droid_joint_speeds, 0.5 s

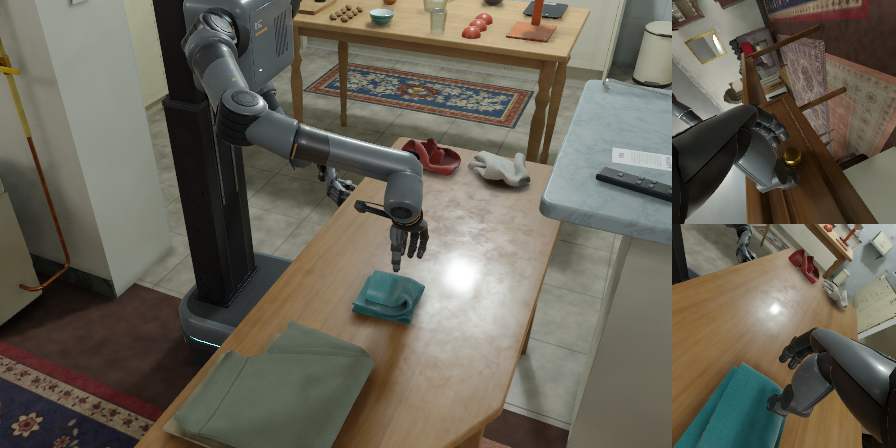R joints 55 61 -66 70 113 -67 -80, 590 -333 795, -1 -15 -99, 1 99 -15, 53, tips 16 12 124, 27 82 124, 6 82 124, -16 82 121. L joints -37 17 -32 87 -31 32 -59, 324 95 639, 95 -5 -30, 5 100 -1, 46, tips 17 -17 123, 26 -78 125, 6 -80 124, -16 -80 121. Torso joints 640. Base. Camera 884 -1415 1657, -32 76 -57, 93 38 -1

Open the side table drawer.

[0.00, 0.00, 0.00, 0.00, 0.00, 0.00, 0.00, 0.44, 0.000, 0.000, 0.000, 0.000, 0.000, 0.000, 0.000, 0.000, 0.000, 0.000, 0.000, 0.000, 0.10, -0.03, 0.00, -0.08, 0.01, -0.02, 0.01, 0.54, 0.001, -0.001, -0.001, 0.000, 0.002, 0.000, 0.000, 0.005, 0.000, 0.000, 0.005, 0.000, 0.000, 0.000, 0.000, 0.000]
